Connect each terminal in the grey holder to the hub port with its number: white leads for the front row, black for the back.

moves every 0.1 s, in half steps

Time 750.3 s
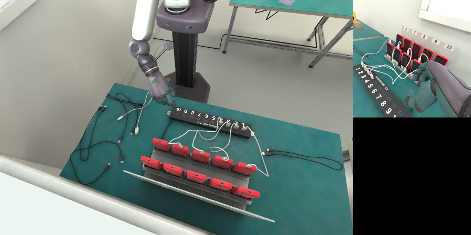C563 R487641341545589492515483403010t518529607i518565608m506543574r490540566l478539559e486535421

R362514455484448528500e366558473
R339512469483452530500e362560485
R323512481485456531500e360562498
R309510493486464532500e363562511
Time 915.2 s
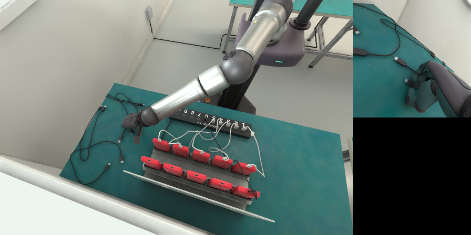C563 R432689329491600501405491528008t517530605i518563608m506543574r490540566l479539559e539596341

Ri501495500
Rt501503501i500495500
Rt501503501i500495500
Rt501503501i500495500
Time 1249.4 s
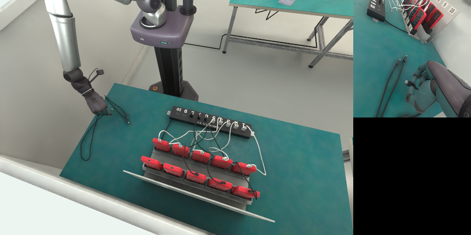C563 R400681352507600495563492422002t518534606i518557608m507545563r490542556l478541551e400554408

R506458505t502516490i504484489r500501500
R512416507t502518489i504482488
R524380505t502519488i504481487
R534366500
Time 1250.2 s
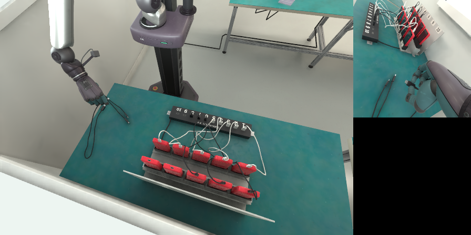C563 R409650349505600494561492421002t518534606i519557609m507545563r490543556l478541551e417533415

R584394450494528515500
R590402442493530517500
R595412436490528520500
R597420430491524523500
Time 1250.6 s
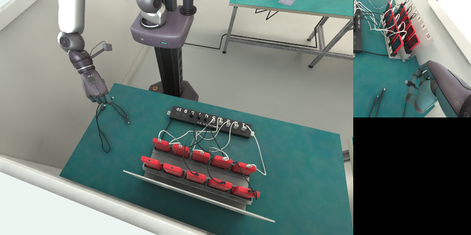C563 R422636340495599491549494413002t518534606i519557609m507545563r490543556l478541551e433522421

R600428425488520526500
R604436420489514529500
R608444418485508534500
R607450415483500537500
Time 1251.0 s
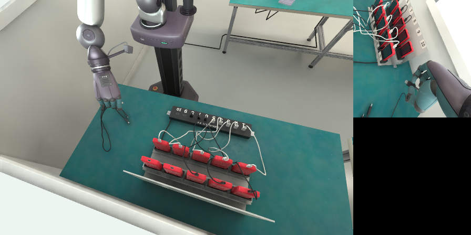C563 R437626327479597486543497410002t518534606i519557609m507545563r490543556l478541551e446518422

R607458415480494540500
R604466415478486543500
R599474419478482543500
R593480424477478545500
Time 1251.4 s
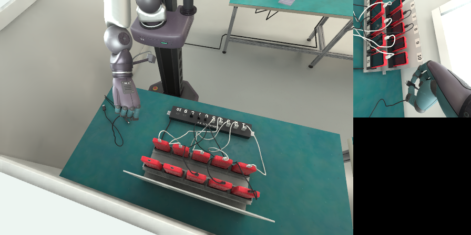C563 R451622314460588475549498413002t518534606i519557609m507545563r490543556l478541551e460518418

R583486432476474542500
R576492437475472541500
R567498443474470538500
R562502446473470537500
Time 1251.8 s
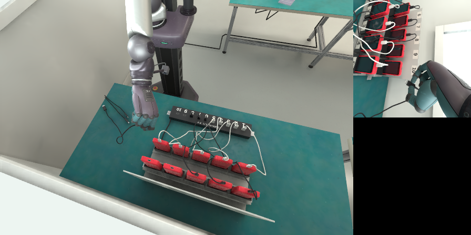C563 R462620303447574458561499421002t518534606i519557609m507545563r490543556l478541551e470521413

R558504451472468534500
R554506453471468533500e478526452
R550508455469466532500e471530449
R546510457469466529500e471534444
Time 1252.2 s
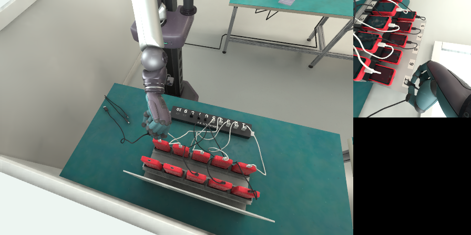C563 R470621295444556439574501432002t518534606i519557609m507545563r490543556l478541551e468525406

R542512459467466528500e474538444
R541516461467464525500e478542442
R537518463465464524500e479546440
R534520463465464521500
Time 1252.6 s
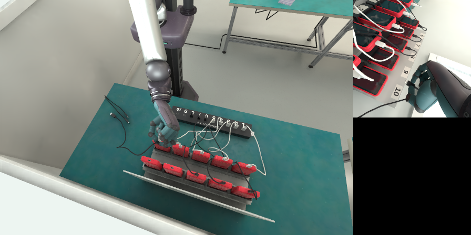C563 R477622288450537422585502447002t518534606i519557609m507545563r490543556l478541551e465531398

R532522464465464521500
R530524465463464520500
R528526466463464517500
R526530465464464516500
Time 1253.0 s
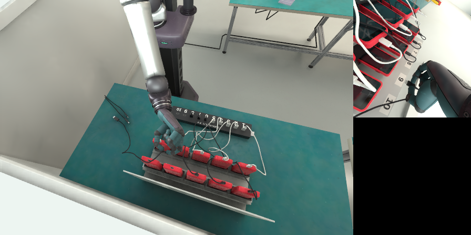C563 R482625281463516409593502463002t518534606i519557609m507545563r490543556l478541551e462539388

R529538457469470512500
R531548451474476508500
R527540460484484505500
hold
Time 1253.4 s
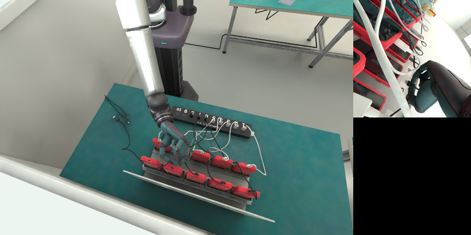C563 R487631274474503403597503474002t518534606i519557609m507545563r490543556l478541551e461551379

R506508492
hold
hold
hold
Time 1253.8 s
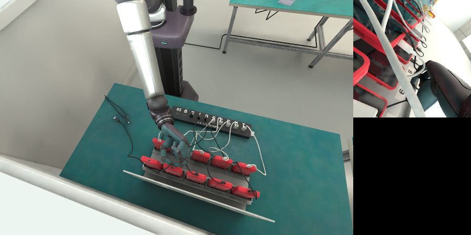C563 R487632273475502403597503475002t518534606i519557609m507545563r490543556l478541551e461553378

hold
hold
R496498502
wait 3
R498496503
hold
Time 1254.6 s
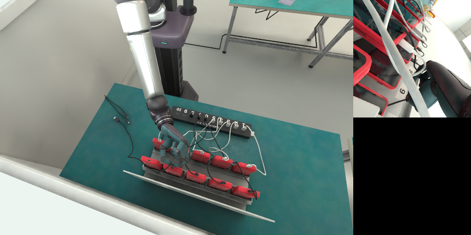C563 R487632273475502403597503475002t518534606i519557609m507545563r490543556l478541551e461553378

hold
R496508502496500499500
R494518501494502498500
R494520501
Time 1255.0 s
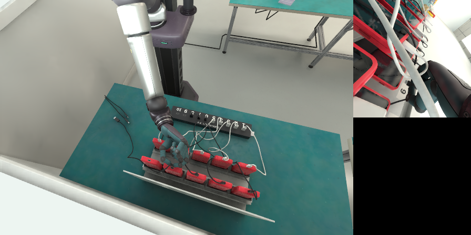C563 R487633273475500403597502475002t518534606i519557609m507545563r490543556l478541551e461554377

R496512502495502496500
hold
R498498503498500499500
hold
hold
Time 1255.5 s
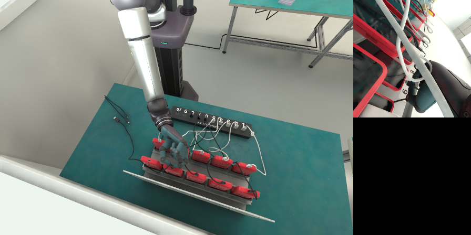C563 R486634273474499403597501474002t518534606i519557609m507545563r490543556l478541551e461557376

R500498500507500508500
R502500497514500515500
R502500497517498520500
R502500497516500519500
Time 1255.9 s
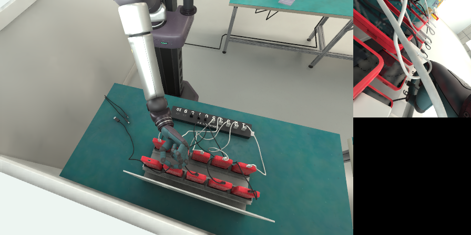C563 R487635272475503403596509475002t518534606i519557609m507545563r490543556l478541551e462554377

R502502501512500514500
R502500501
R500502503
R499502502
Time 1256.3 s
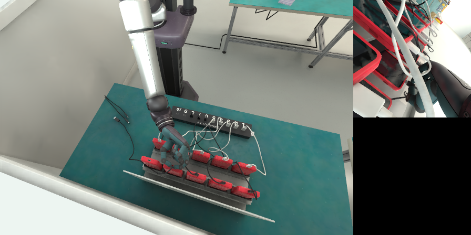C563 R487635272474506404596515475002t518534606i519557609m507545563r490543556l478541551e464553378

R499502502
hold
R500502503
hold
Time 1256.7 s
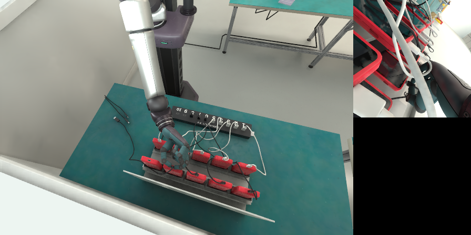C563 R487636272474506404596515475002t518534606i519557609m507545563r490543556l478541551e464553378

hold
R498498503
R498494503
hold
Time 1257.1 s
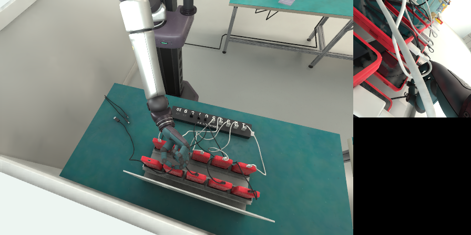C563 R487636272474506404596515475001t517535606i519557609m507545563r490543556l478541551e464553378

R498494506
hold
hold
R499498502
R499500502
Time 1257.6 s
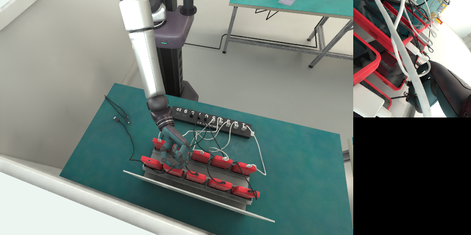C563 R487635272474506404596515475001t517534606i519557609m507545563r490543556l478541551e464552379

R499502502
hold
hold
hold
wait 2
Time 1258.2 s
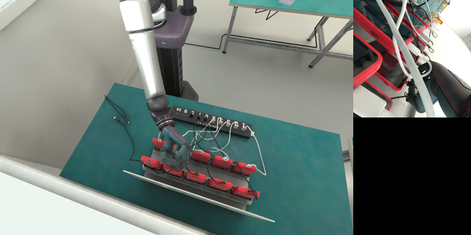C563 R487636272474506404596515475001t517534606i519557609m507545563r490543556l478541551e464553378

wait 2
R500496503
R500498503498500499500
R499498502498500496500
R499498502496500492500
R496500502497500490500
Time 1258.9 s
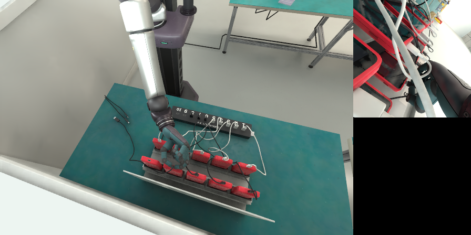C563 R487636272474506404596513475001t517535606i519557609m507545563r490543556l478541551e464553378

R496500502496500489500
R496500505497500488500
hold
hold
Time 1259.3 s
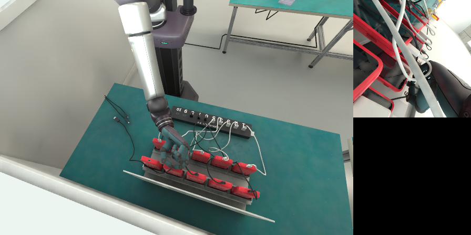C563 R487636272474505403597507475001t517535606i519557609m507545563r490543556l478541551e462554377

Rt503519488i504480486
hold
hold
R499498502
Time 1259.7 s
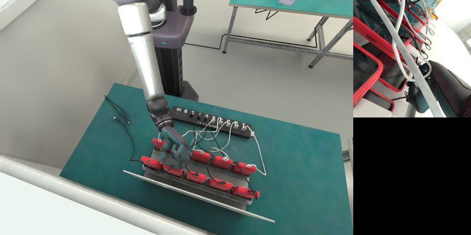C563 R487636272475506403597506475001t517535606i518557609m507545563r490543556l478541551e462555377

R499494502
R498490503498500499500
R498488503498500496500
R499488504
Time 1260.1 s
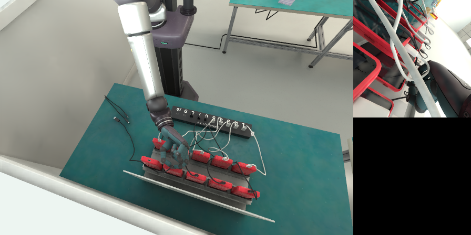C563 R487635272475505403597505475001t517534606i518557609m507545563r490543556l478541551e462554377

hold
hold
hold
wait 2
R496498502504500495500
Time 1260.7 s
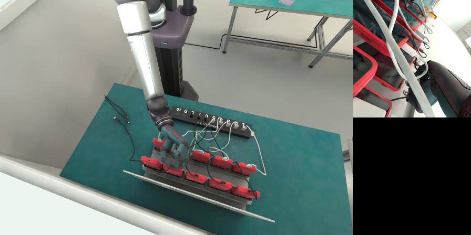C563 R487634272475505403597504475001t517534606i518557609m507545563r490543556l478541551e462554378

R494500501507498490500
R494502501
hold
R499502502502500497500
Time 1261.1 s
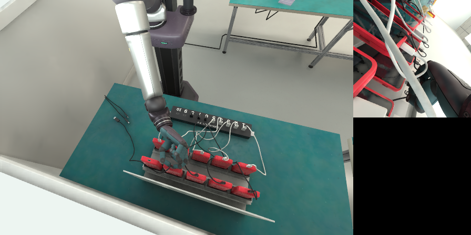C563 R486635272476509403597501476001t517534606i518557609m507545563r490543556l478541551e460554378

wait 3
R500498503
hold
hold
R499498504
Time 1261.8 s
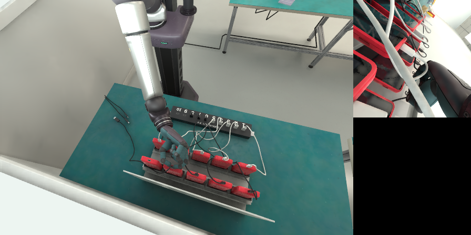C563 R487635272475510404597501475001t517534606i518557609m507545563r490543556l478541551e460554378

R499498504
hold
R500500503
R499502502
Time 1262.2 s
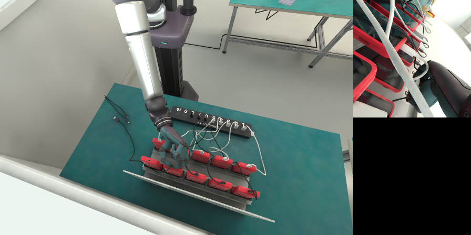C563 R487635272475510404597501475001t517534606i518557609m507545563r490543556l478541551e460554378

hold
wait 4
R499498504
R499494504
R499494502500500503500
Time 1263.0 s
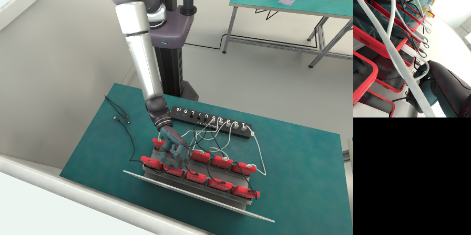C563 R487636272475510404597501475001t517534606i518557609m507545563r490543556l478541551e460554377

R499492502
R498494499500500503500
hold
hold
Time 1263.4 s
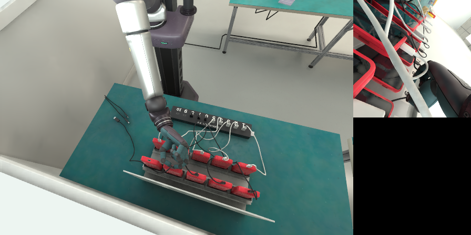C563 R487635272475510404597502475001t517534606i518557609m507545563r490543556l478541551e461553378

R499500502
hold
R498502503
R498502503
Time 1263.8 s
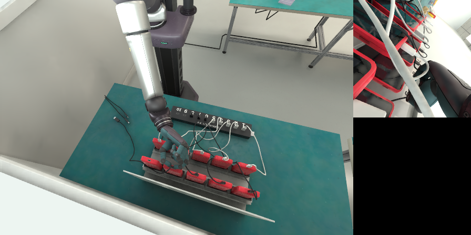C563 R487635272475510404597502475001t517534606i518557609m507545563r490543556l478541551e461554378

R498502503
hold
R499502502
hold
hold
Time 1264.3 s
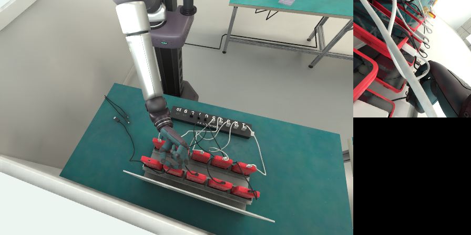C563 R487636272475510404597502475001t517534606i518557609m507545563r490543556l478541551e461554377

hold
hold
R498500503498498499500
R496502505497492498500e482510494
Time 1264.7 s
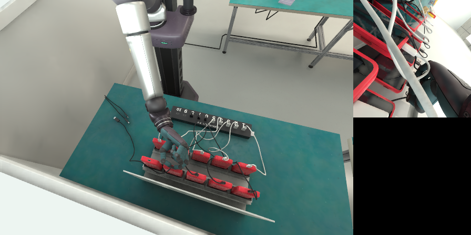C563 R487636272475510404597502476001t517534606i518557609m507545563r490543556l478541551e461554377

R496502505492486497500
R496502505491490496500
R496502505490496493500
R496502505494508491500
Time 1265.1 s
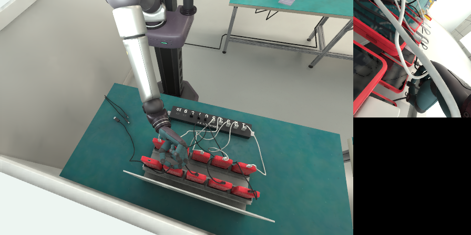C563 R487636272480507402598499480001t517534606i518557609m507545563r490543556l478541551e458556376

R498502503498516489500
R498500503503520490500
R499500502504518491500
R499500502508510493500
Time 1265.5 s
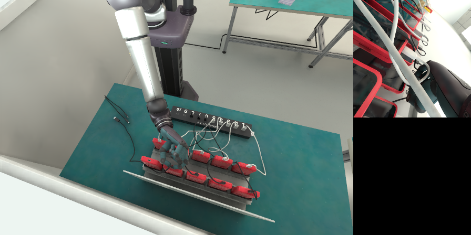C563 R486636272473508404596494472001t517534606i518557609m507545563r490543556l478541551e459556376

R497500500510498497500
R497500500512486501500
R497502500509480504500
R498502503506480509500
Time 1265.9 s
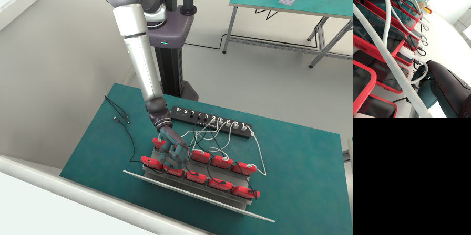C563 R486636272476513404597495475001t517535606i518557609m507545563r490543556l478541551e458555377

R499502504502486511500
R499502504499498512500
R500504503496510509500
R499502504493512502500
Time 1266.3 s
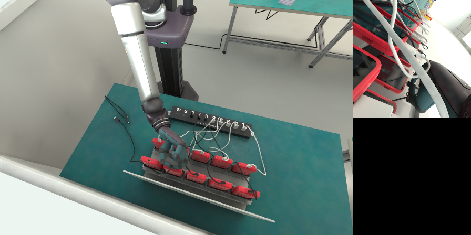C563 R487636272479512403598500479001t517535606i518557609m507545563r490543556l478541551e458554377

R498502503494508495500
R496502505
hold
R498502503500502497500
